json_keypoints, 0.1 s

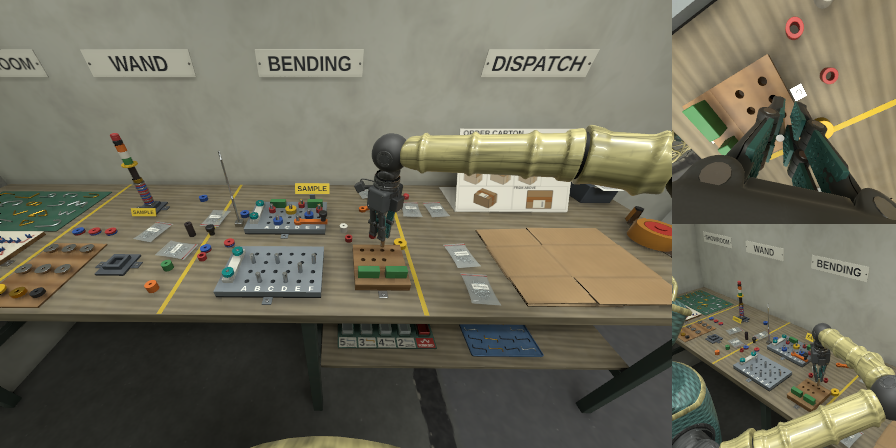R 715 -46 870, 1 0 -100, 78 -63 0, 10. Base. Head 7 37. Camera 137 9 1321, 79 10 -60, 12 -99 0
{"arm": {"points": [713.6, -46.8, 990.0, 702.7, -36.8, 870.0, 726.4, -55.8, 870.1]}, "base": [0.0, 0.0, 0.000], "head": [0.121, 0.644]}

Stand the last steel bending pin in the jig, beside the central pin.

{"arm": {"points": [704.5, 3.3, 995.8, 697.8, 9.9, 875.8, 713.4, -2.6, 875.8]}}
